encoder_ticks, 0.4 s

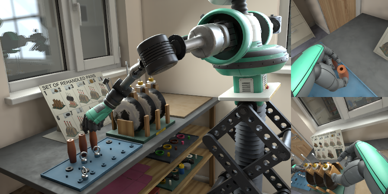R joints 76 105 -70 137 131 -25 32, 390 -182 383, 1 88 -47, 100 -2 0, 21, tips 14 22 125, 15 72 126, 6 43 74, -10 40 66, -22 39 59. L joints 80 77 -104 109 28 -62 135, 505 419 101, 38 -15 -91, -36 -93 0, 25, tips 15 -19 124, 15 -75 125, 6 -44 74, -10 -40 66, -22 -39 59. Torso joints 287. Base. Camera -275 1145 490, 55 -80 -25, -83 -56 -6
2914,3245,1248,3606,3544,1761,2407,21,14,22,125,15,72,126,6,43,74,-10,40,66,-22,39,59,2961,2926,866,3286,2371,1342,3584,25,15,-19,124,15,-75,125,6,-44,74,-10,-40,66,-22,-39,59,287,0,0,2048

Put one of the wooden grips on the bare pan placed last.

2914,3245,1248,3606,3543,1761,2408,21,14,22,125,15,72,126,6,43,74,-10,40,66,-21,40,59,2951,2920,864,3277,2359,1349,3596,25,15,-19,124,15,-75,125,6,-44,74,-10,-41,66,-21,-40,59,287,0,0,2048
